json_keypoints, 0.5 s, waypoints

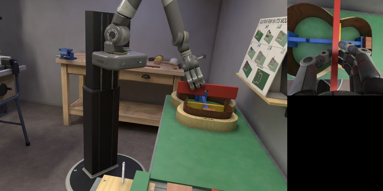R 456 283 1033, 40 23 -88, 61 -79 7, 12, tips 0 -19 175, 30 17 178, 0 16 178, -30 15 178. Base. Camera 1114 -776 1346, -68 66 -32, 68 73 7
{"arm": {"points": [407.0, 255.3, 1139.5, 445.8, 296.0, 1032.3, 465.2, 270.8, 1034.5], "thumb": [0.0, -19.5, 175.5], "index": [30.3, 16.6, 177.9], "middle": [0.0, 15.7, 177.7], "ring": [-30.3, 14.6, 177.9]}, "base": [0.0, 0.0, 0.000]}

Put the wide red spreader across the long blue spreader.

{"arm": {"points": [329.8, 359.2, 1128.8, 372.1, 395.9, 1022.2, 384.7, 379.6, 1023.6], "thumb": [0.0, 6.4, 163.5], "index": [30.3, 1.7, 171.8], "middle": [0.0, 1.8, 172.6], "ring": [-30.3, -0.2, 172.0]}}
